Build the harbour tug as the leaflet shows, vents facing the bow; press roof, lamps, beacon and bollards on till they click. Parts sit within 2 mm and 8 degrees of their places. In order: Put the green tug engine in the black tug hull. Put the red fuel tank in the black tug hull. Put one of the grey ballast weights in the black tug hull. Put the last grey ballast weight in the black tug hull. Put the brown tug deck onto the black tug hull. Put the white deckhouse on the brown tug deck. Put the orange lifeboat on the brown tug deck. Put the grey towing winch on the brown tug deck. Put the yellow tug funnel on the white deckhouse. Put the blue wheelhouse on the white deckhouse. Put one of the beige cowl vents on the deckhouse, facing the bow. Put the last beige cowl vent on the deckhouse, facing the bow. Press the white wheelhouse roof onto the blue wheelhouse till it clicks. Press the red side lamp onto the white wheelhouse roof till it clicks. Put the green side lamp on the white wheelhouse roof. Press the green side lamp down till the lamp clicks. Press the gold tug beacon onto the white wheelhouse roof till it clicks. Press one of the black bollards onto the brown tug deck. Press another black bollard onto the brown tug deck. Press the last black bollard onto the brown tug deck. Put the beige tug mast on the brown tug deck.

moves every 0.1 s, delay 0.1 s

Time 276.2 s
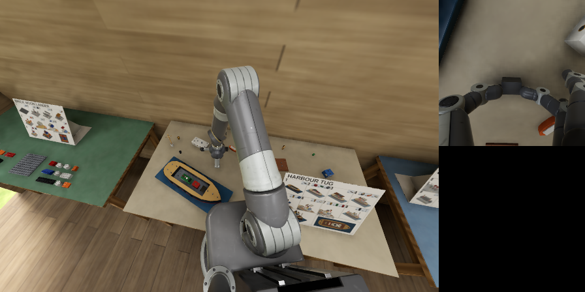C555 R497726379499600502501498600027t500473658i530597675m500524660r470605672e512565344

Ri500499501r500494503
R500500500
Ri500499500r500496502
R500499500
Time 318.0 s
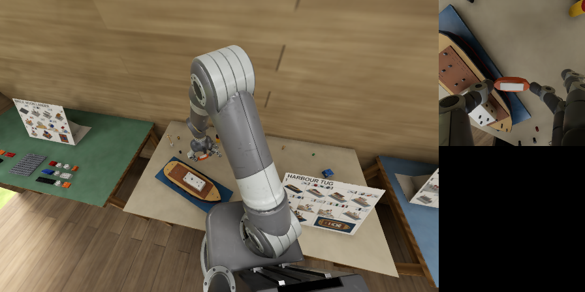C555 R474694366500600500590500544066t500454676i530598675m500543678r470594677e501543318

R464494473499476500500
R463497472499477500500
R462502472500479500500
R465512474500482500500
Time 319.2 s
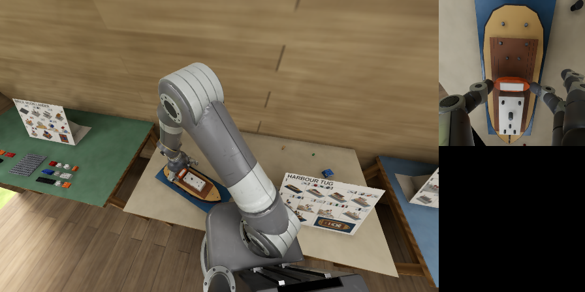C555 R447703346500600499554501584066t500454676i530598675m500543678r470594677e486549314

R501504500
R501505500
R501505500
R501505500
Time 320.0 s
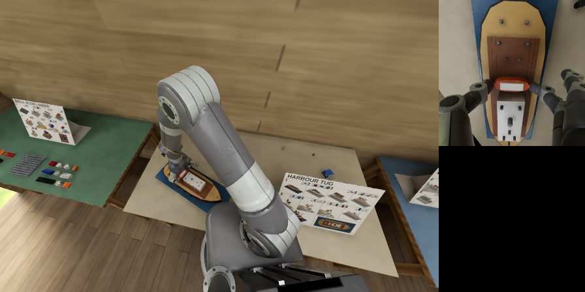C555 R447707346500600500554500584066t500454676i530598675m500543678r470594677e485551315

R500504500
hold
hold
R500500500
hold
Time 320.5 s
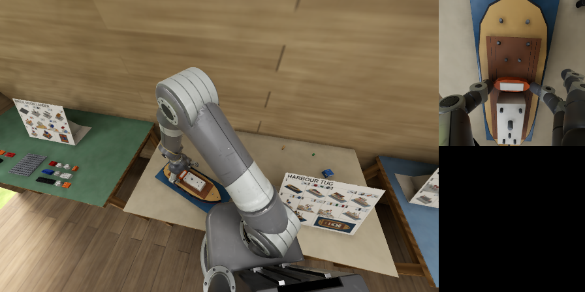C555 R447708346500600500554500584066t500454676i530598675m500543678r470594677e484552315

Rt500510499i500499500m500486498
Rt500503500m500495500
Rt500499500i500501500m500501500
Rt500498500i500501500m500502500
Rt500497500m500503500
Rt500496500m500504500
Rt500495500i500513492m500505500r500515492
R500497500i500515491m500503500r500517491
R500493500t500498500i500516490r500517490
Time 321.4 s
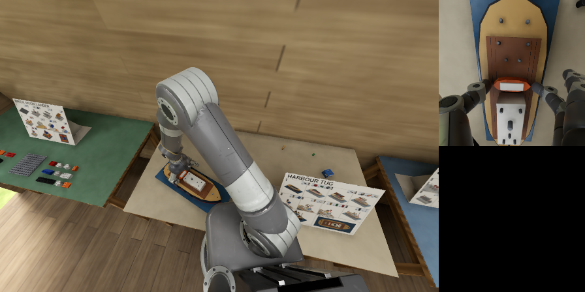C555 R447708346500600500554500584077t500449676i530603672m500549678r470601673e484552315

R501489500i500514489r500516489
R501487500i500512491r500514489
R500487500i500509492
R500489500r500506495
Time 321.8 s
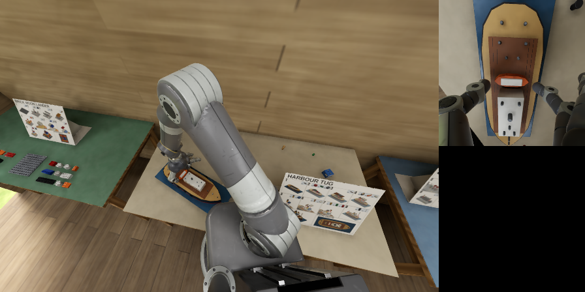C555 R447703346499600500554500584078t500448676i530621660m500550678r470620660e486549314

R500493500
Ri500502499
R500500500
hold
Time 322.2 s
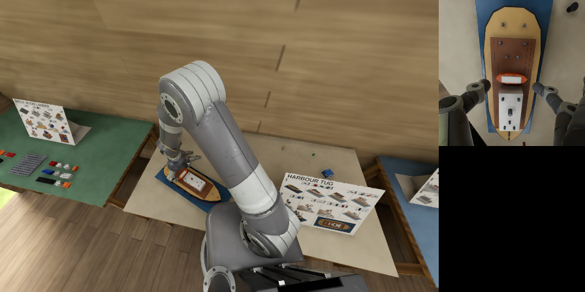C555 R447701346500600500554500584078t500448676i530625657m500550678r470625657e487547312

R501499500t500504500m500496500
R503495504t500512500m500488500
R506490509500499500500t500512500m500488500
R512488518500494500500t500512500m500488500
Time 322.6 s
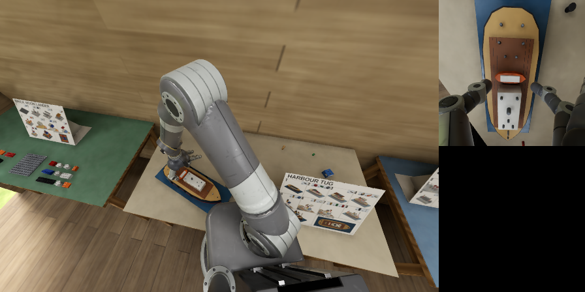C555 R448699347500600500554500584066t500453676i530625657m500543678r470625657e488547312

R517489527500488500500t500501500m500498500
R522492534500483499500t500507499i500498501m500490498r500497502
R525494539500478499500t500503500i500499500m500496500r500500499
R526496539500474500500t500505500i500501499m500496500r500501499
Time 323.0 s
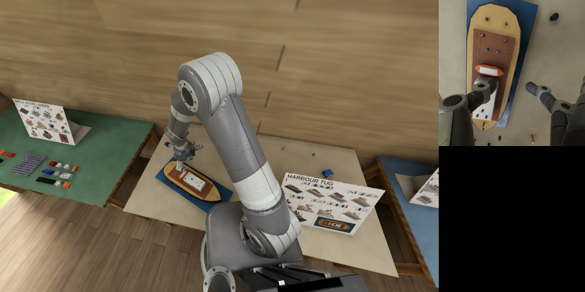C555 R456695359500600500535499594049t500461676i530623658m500534677r470623658e495546317

R526497539501473500500t500503500i500501499m500496500r500502499
R525498537501472500500t500511498i500497503m500483496r500498502
R523499535501471500500t500502499i500500501m500496499r500499501
R523499535501471500500t500500501m500505501
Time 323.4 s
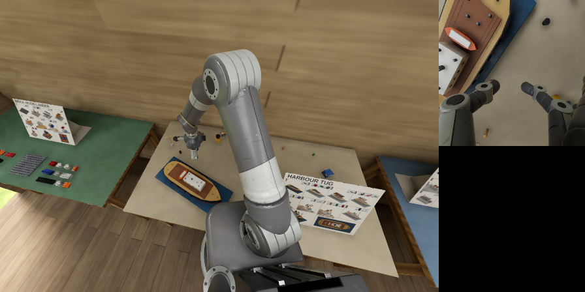C555 R467694376500600501493499600033t500467675i530623658m500524676r470623658e506548326

R523499536501471500500t500497501r500502498e529510521
R524500536501471501500e530512521
R524501536501471501500i500501499e527513519
R524502536501471501500
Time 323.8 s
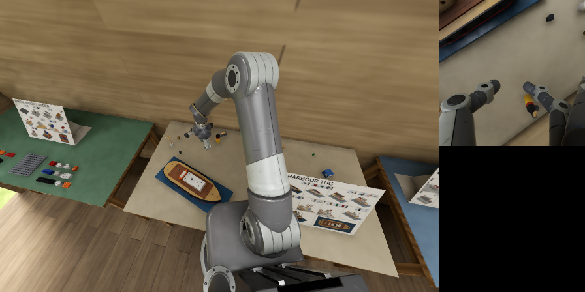C555 R478694392498600502450497586042t500466676i530623658m500532678r470624657e518552335

R524504537501471500500
R525506539501473500500i500502498
R526508539501475501500
R525513538501478501500
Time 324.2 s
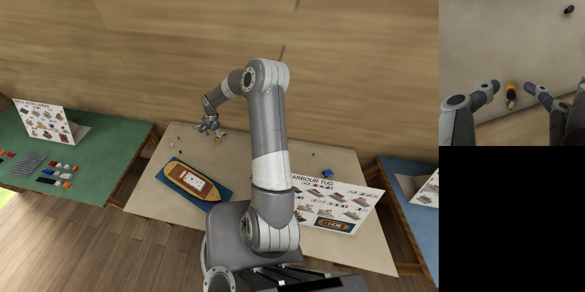C555 R488696409497600502418496557043t500466676i530623659m500532678r470625657e530560344

R523517535501482501500
R516521525501490500500
R508521513501497500500i500503497
R503513505
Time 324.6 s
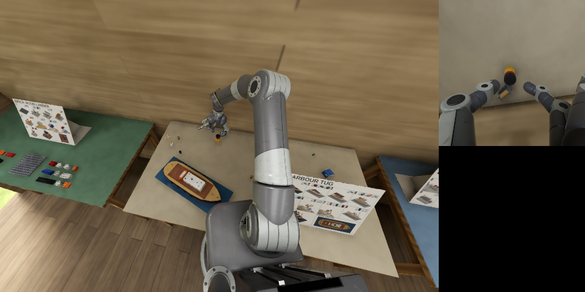C555 R497704422495600501408495538043t500466676i530623659m500532678r470625657e537573352

hold
hold
hold
hold
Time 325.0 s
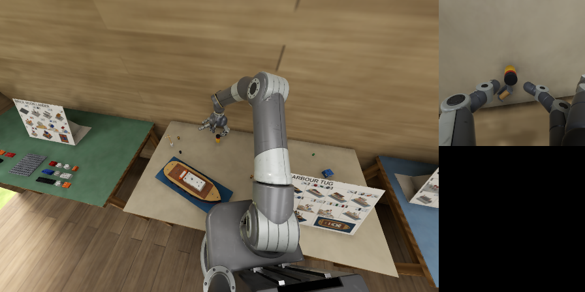C555 R497706423495600502408495538043t500466676i530622659m500532678r470625657e537575354

hold
R500506500
R500511499
R500514499
R500514499
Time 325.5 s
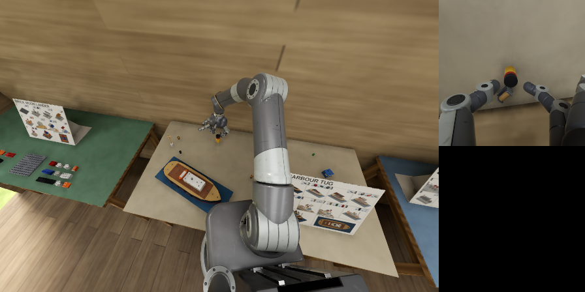C555 R497708423495600502408495538043t500466676i530622659m500532678r470625657e537576354

R500513500
R500512500
R500511500
R500509500
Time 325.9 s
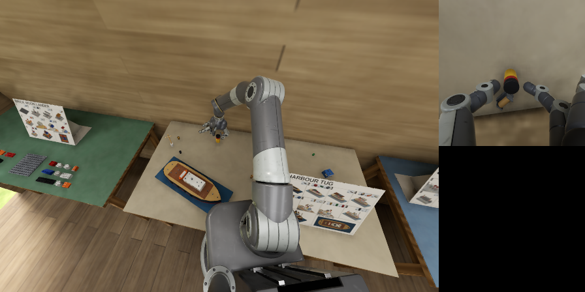C555 R497714423495600502408495538043t500466676i530622659m500532678r470625657e536580356

R500506499
R500504500
hold
R500500500
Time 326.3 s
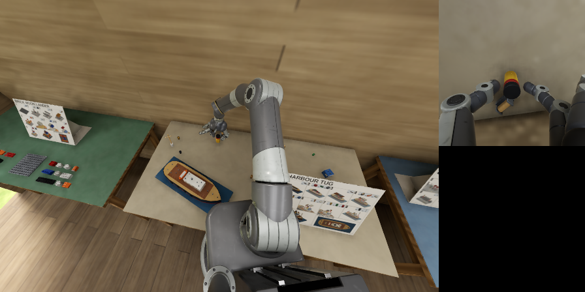C555 R497717423495600502408495538043t500466676i530622659m500532678r470625657e536582357

hold
hold
Rt500504500i500502498m500496500
Rt500512500m500488500
hold
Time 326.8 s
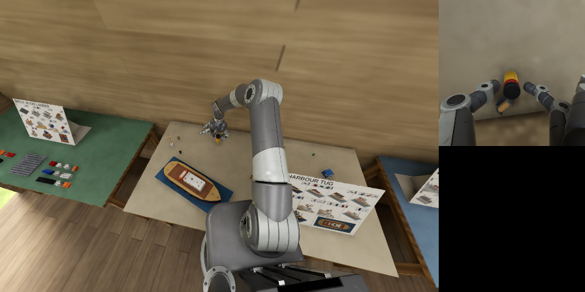C555 R497717423495600502408495538042t500466676i530622659m500532678r470625657e536582357

Rt500504500m500497500
Rt500504499i500502498m500494498r500498502
Rt500508497i500499501m500485494r500495505
Rt500513495i500495504m500478491r500493506
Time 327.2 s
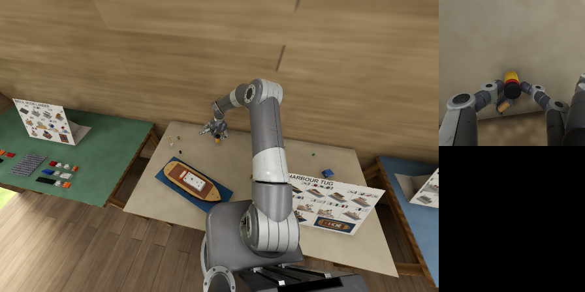C555 R497717423495600502408495538027t500474676i530621660m500525678r470624657e536582357

Rt500513495i500492506r500492506
R500497500t500514495i500492506m500479493r500492506
R500494500i500492506r500492506
R500490500i500492505r500492505
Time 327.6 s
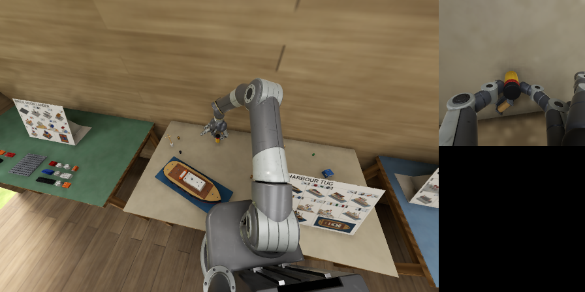C555 R497717423495600502408495538024t500475675i530614666m500522677r470616664e536582357

R500487499m500479492r500492505
R500485500i500497502r500492505
R500484500499500500500i500495503r500492505
R500486500r500492505
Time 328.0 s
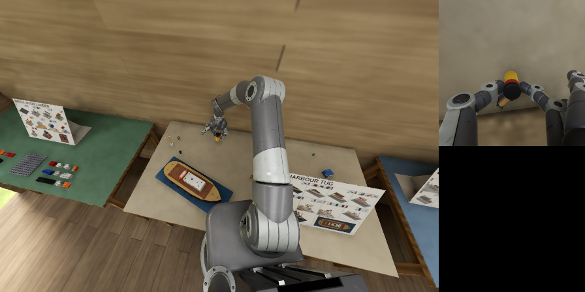C555 R497712423495600502408495538024t500475675i530606671m500522678r470606670e536578355

R500489501i500497501r500493503
R500494500i500499501r500496502
Ri500498501r500497501
Rr500497501
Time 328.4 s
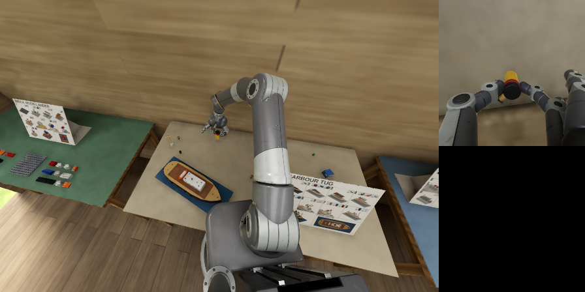C555 R497707423495600501408495538024t500475675i530602673m500522678r470597675e537576354

R501500500i500501499
Ri500500499
Ri500499500
R500498498i500497501
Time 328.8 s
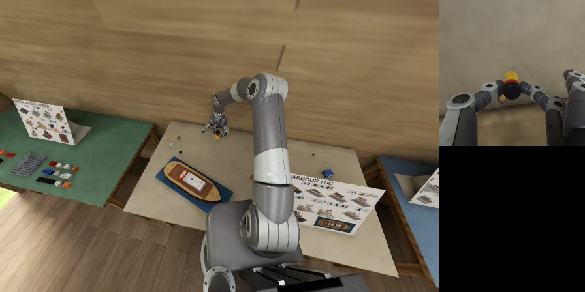C555 R497707422495600501408495538024t500475675i530601674m500522678r470594676e537576354

R501496493500499500500i500495502
R502496485500495500500
R504499476500491500500
R505503469500487500500
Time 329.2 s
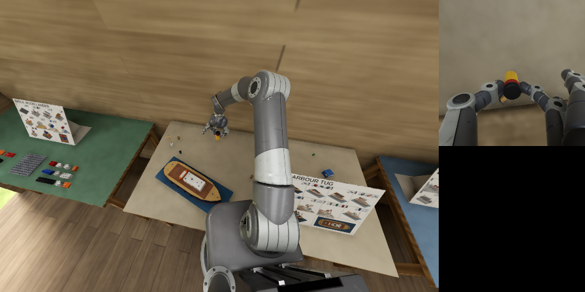C555 R498706419495600501406495535024t500475675i530597675m500522678r470594676e538573352

R505506463500482500500
R505509460500480500500e513489492
R505510462500481500500
R505512468499486500500
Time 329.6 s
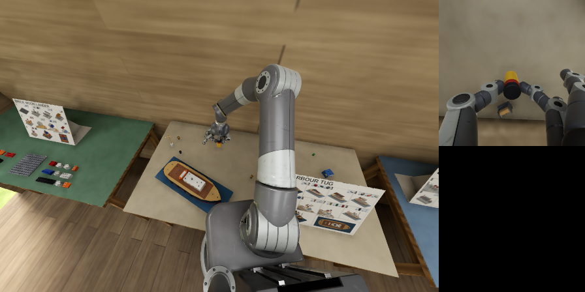C555 R500708404495600501401495510024t500475675i530596676m500522678r470594676e542567349

R503512477499492500500
R502510487500496500500
R501505495500499500500
hold
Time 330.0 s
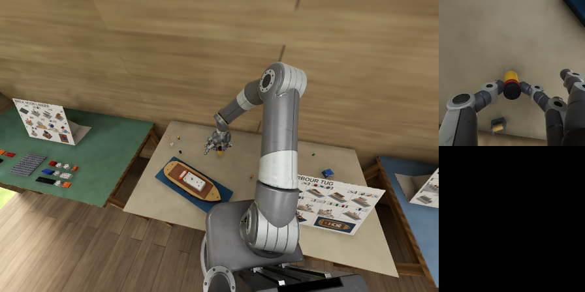C555 R502713393495600500400495495024t500475675i530596676m500522678r470594676e543565347

hold
R500502500
R500505499
R500506500
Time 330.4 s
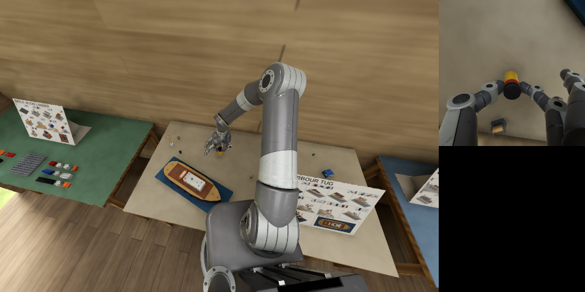C555 R502714393495600500400495496024t500475675i530596676m500522678r470594676e543566348

R500506500
R500506500
R500505500
R500503500
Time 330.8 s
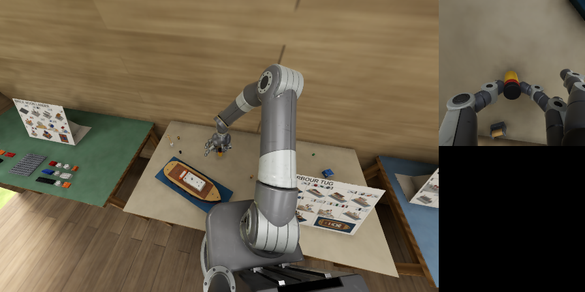C555 R502717393495600500400495496024t500475675i530596676m500522678r470594676e543567349

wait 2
Rt500510497m500484495
Rt500504499m500494499
Rt500499500m500501500
Rt500498500m500502500
Rt500497500m500503500
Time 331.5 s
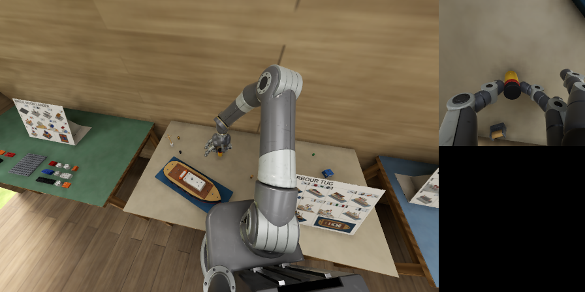C555 R502717393495600500400495496027t500474676i530596676m500524678r470594676e542568349

Rt500496500m500504500
Rt500493500i500514493m500506500r500514493
Rt500495500i500517491r500520489
R500497500i500519488r500522487
R500493500i500515489r500516489
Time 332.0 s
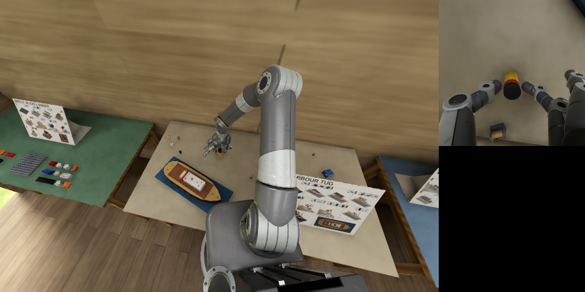C555 R502717393495600500400495496038t500468676i530606671m500530678r470605671e542568349

R500489500t500499500i500512490m500501500r500511491
R501486500i500509493r500507494
R501484500
R500483500
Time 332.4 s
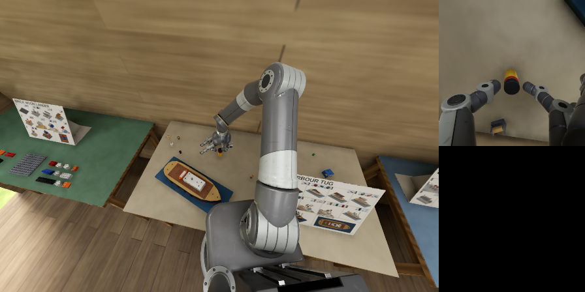C555 R502713393495600500400495496041t500467676i530622659m500531678r470622659e543565347

R500485500r500501499
R500488500
R500493500
hold
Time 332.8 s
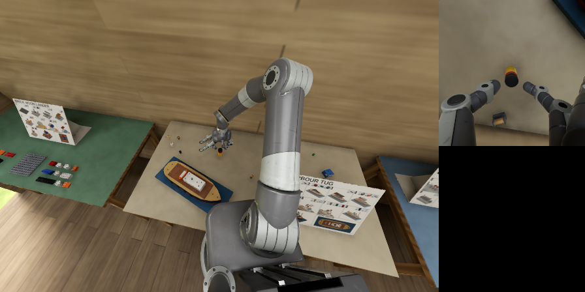C555 R502707393495600500400495496041t500466676i530625657m500531678r470624657e544561344

hold
hold
R500498505t500492500m500508500
R501496512501499500500
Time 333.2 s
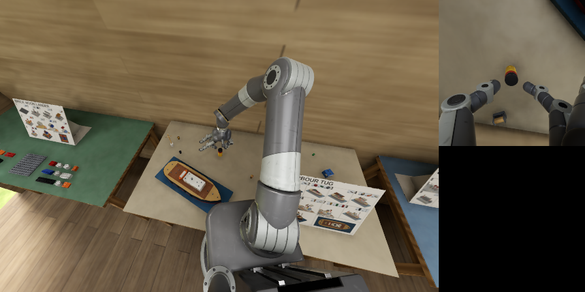C555 R502706393495600500400495496042t500466676i530625657m500532678r470625657e545561344

R503498522503496500500
R504501530504493500500
R505505538506490501500
R505508544509488501500
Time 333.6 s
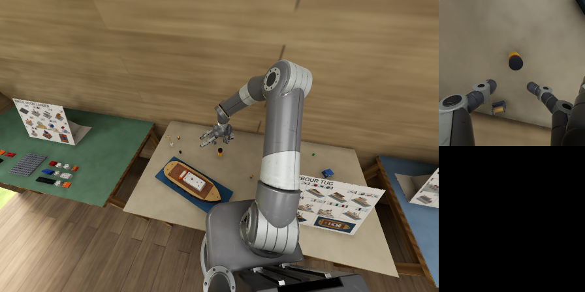C555 R503705404495600504401495487057t500459676i530625657m500539678r470625657e546563346

R506509547511486502500
R506510547511485503500
R507511545510487503500
R506512541508489502500
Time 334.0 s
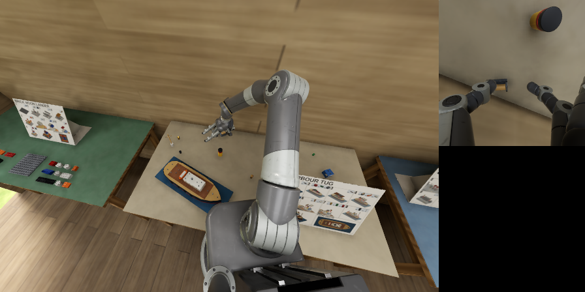C555 R505710425489598516406495466057t500459676i530625657m500539678r470625657e550573351

R505512532506493501500
R505511521503497501500
R502507510
R501502503
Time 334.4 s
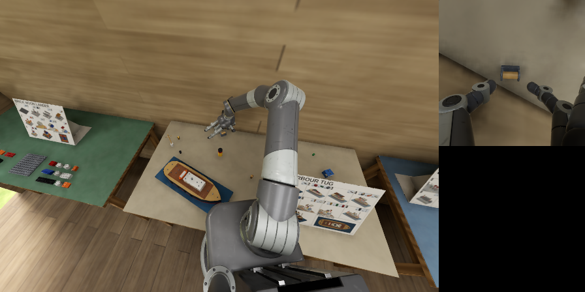C555 R508715437486597521410496458057t500459676i530625657m500539678r470625657e554584355

hold
hold
hold
hold
R499506500
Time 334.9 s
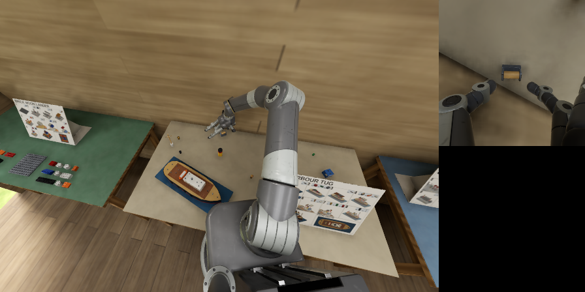C555 R508715437486597522410496458057t500459676i530625657m500539678r470625657e554585356

R499512500501500500500
R500514500
R500514500
R500512500500501500500
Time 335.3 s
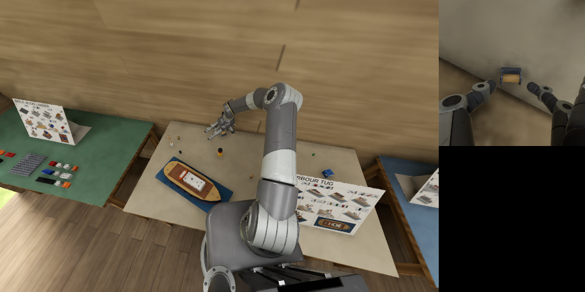C555 R507719437486596522410496458057t500459676i530625657m500539678r470625657e553587357

R500510500
R500508500
R500505500
R500502500
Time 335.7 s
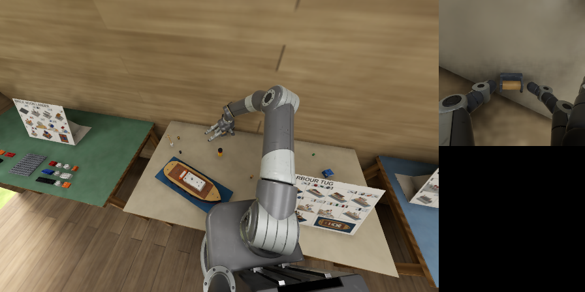C555 R507724438486597522409496458057t500459676i530625657m500539678r470625657e552590358

hold
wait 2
Rt500508500m500491500
Rt500512500m500488500
Rt500512500m500488500
